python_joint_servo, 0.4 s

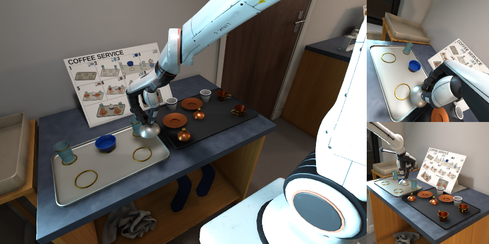R joints -10 1 124 28 29 -61, 557 158 934, 0 -1 -100, 82 57 -1, 2, tips 22 54 176, 33 77 177, 9 79 178, -14 60 80, -31 60 72. Torso joints 459. Base. Camera 20 311 1348, 69 -38 -62, -50 -87 -2
arm.servo_j([-0.168, 0.025, 2.164, 0.492, 0.502, -1.063])
arm.gripper.move(0.002)
arm.move_thumb(0.022, 0.054, 0.176)
arm.move_index(0.033, 0.077, 0.177)
arm.move_middle(0.009, 0.079, 0.178)
arm.move_ring(-0.014, 0.060, 0.080)
arm.move_little(-0.031, 0.060, 0.072)
torso.move(0.459)
base.move(0.000, 0.000, 0.000)

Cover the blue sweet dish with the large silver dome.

arm.servo_j([-0.351, 0.186, 1.978, 0.309, 0.431, -0.704])
arm.gripper.move(0.000)
arm.move_thumb(0.021, 0.066, 0.172)
arm.move_index(0.032, 0.072, 0.176)
arm.move_middle(0.009, 0.070, 0.174)
arm.move_ring(-0.015, 0.062, 0.079)
